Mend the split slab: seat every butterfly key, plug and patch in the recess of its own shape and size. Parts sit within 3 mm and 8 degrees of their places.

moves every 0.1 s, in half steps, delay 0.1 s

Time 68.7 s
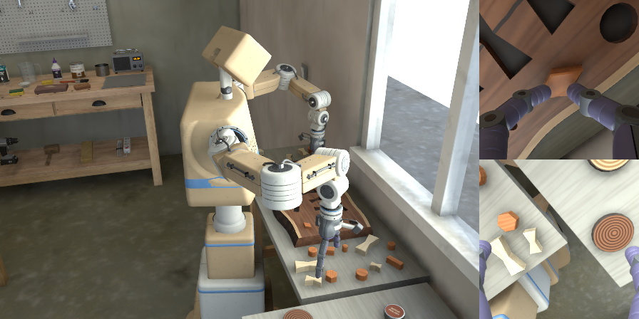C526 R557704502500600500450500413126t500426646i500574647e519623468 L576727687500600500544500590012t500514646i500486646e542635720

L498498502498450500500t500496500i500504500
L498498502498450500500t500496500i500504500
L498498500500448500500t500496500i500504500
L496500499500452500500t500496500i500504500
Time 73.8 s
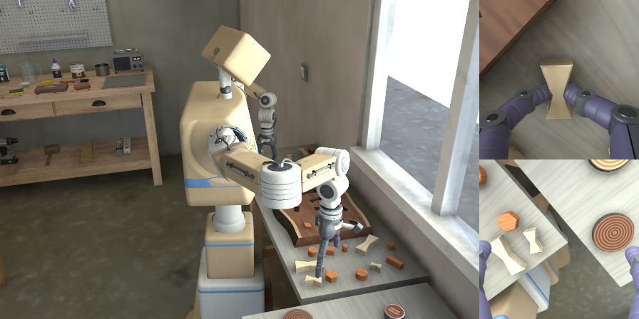C526 R557704503500600500450500413126t500426646i500574647e519623468 L524740727500600500411500546006t500510645i500487645e485638746

L501456496500502498500t500468479i500544467
L504432484500512500500
L511420467500522500500t500468478i500546464
L525434441502526500500t500467477i500548462
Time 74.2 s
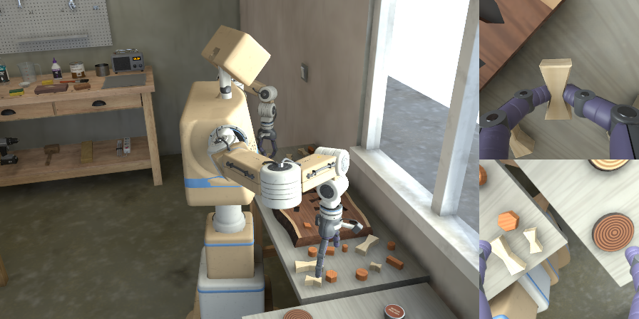C526 R557704503500600500450500413126t500426646i500574647e519623468 L525728724500600500415501553006t500510644i500487645e482637745

L537458416502528500500
L545482402500526502500
L546492396498526502500e634492479
L544498395498524500500e641484464
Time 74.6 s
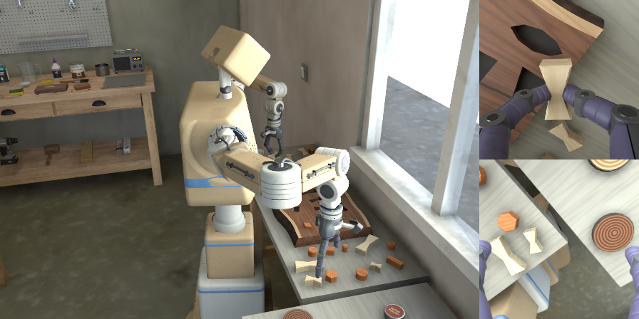C526 R557704502500600500450500413126t500426646i500574647e519623468 L534723706500600500426500567006t500510644i500487645e503636744

Re500500500 L544498395500524500500e641476446
L541498399500524500500e633472435
L544496397498524500500e623474419
L544496397498524500500
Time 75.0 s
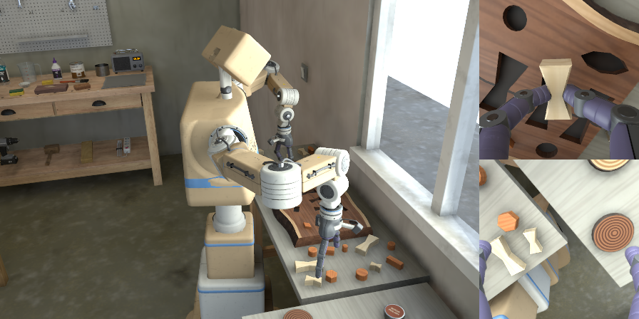C526 R557704502500600500450500413126t500426646i500574647e519623468 L543723685500600501439500579006t500510644i500487645e531631730

L544498397498524500500
L543498399498524500500
L543496399498522500500
L544496395500524500500
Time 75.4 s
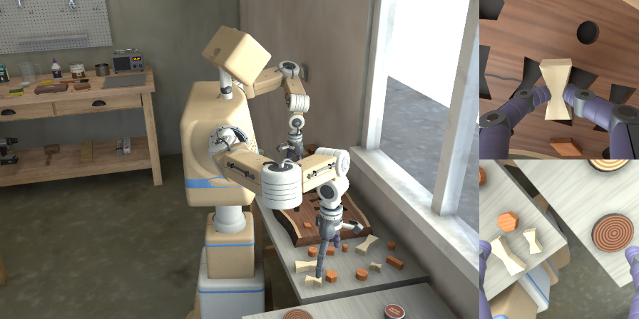C526 R557704502500600500450500413126t500426646i500574647e519623468 L553723664500600500453500588006t500510644i500487645e549630711

L543498399500524500500e550498396
L543498399498524498500e539494399
L545496398498524498500
L545496400498524498500
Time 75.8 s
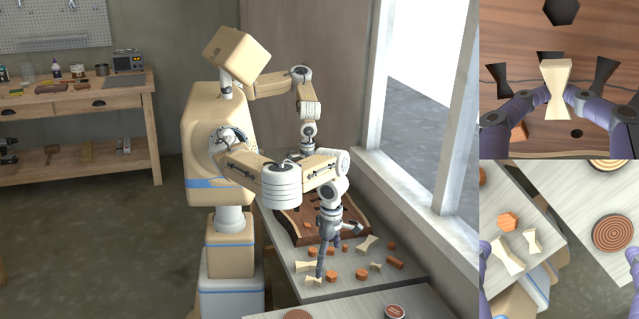C526 R557704502500600500450500413126t500426646i500574647e519623468 L561723645500600501466499594006t500510644i500487645e556630695

L543500403498524500500
L537500414498520500500
L531502426498518498500
L524502445498514498500
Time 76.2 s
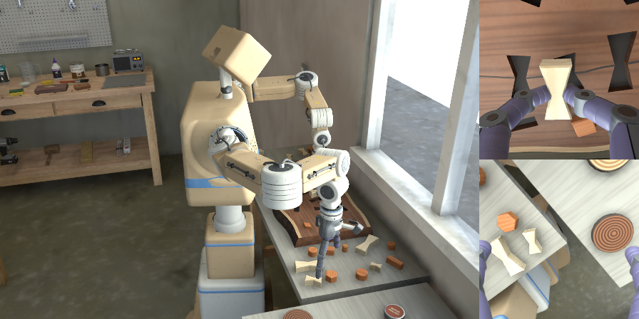C526 R557704502500600500450500413126t500426646i500574647e519623468 L571723624499600500483499598006t500510644i500487645e559631671

L518502462498510498500
L509500481500506498500
hold
hold
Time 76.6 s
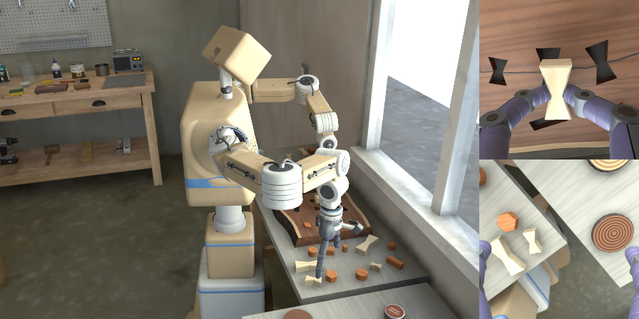C526 R557704502500600500450500413126t500426646i500574647e519623468 L573724618500600501488499599006t500510644i500487645e559631664

hold
L497496504498500500500
hold
L494504497498500500500
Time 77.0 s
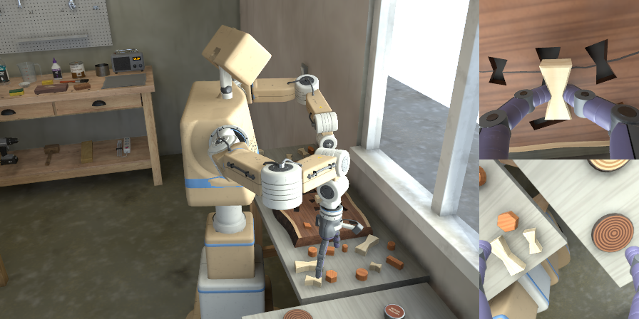C526 R557704502500600500450500413126t500426646i500574647e519623468 L573724619500600500488500599006t500510644i500487645e559631665

L490518488494500499500
L488528486492498499500
L493526493
L496520499498500500500
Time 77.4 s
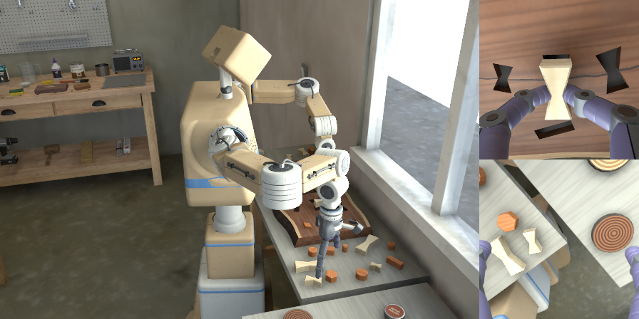C526 R557704502500600500450500413126t500426646i500574647e519623468 L572729616500600496487504599006t500510644i500487645e559635665

L498516502
L497518504
L495524503
L493526505
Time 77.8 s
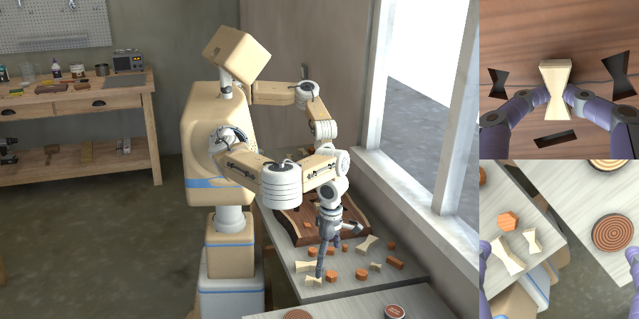C526 R556704502500600500450500413126t500426646i500574647e519623468 L572732616501600496487504599005t500509643i500487645e559637665

L495522505
hold
hold
L495508503502500502500t500482491i500529485
L498500502t500500501i500501501
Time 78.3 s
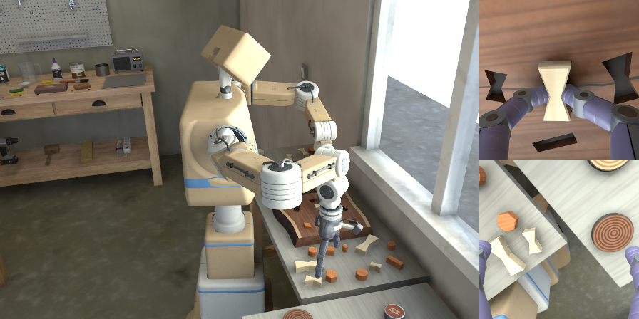C526 R557704502500600500450500413126t500426646i500574647e519623468 L572733616501600496487504599005t500509643i500487645e559638665

L498498502t500502500i500499500e499494490
L498496502
L496478499504500499500
L496460499506500499500
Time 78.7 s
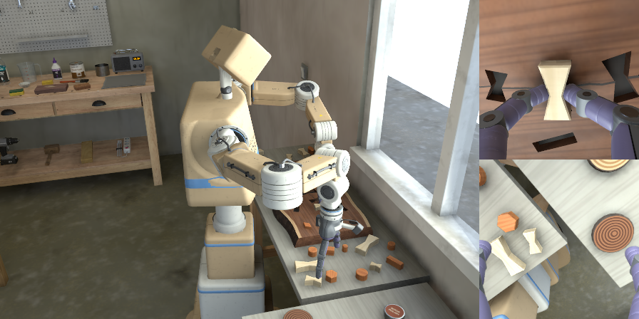C526 R557704502500600500450500413126t500426646i500574647e519623468 L572732616500600497487503599011t500512644i500484646e559636664

L496466499t500498499i500502499
L496484501t500501500i500501500
L498496502502500500500t500504502i500499501
Lt500505502
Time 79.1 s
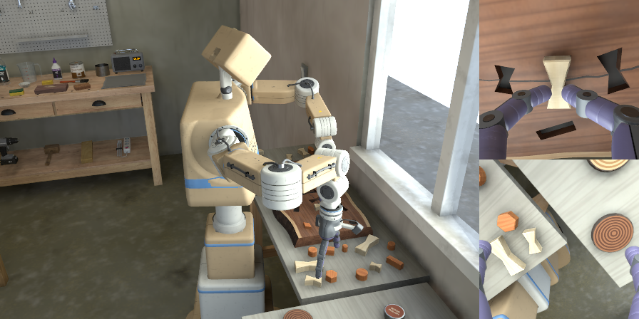C526 R557704502500600500450500413126t500426646i500574647e519623468 L572727616500600499488501599009t500511643i500485645e559633662

Lt500505502
L498498502500506500500t500498502i500503501
L498498502500544500500t500497501
L498498502500584500500t500496500i500504500
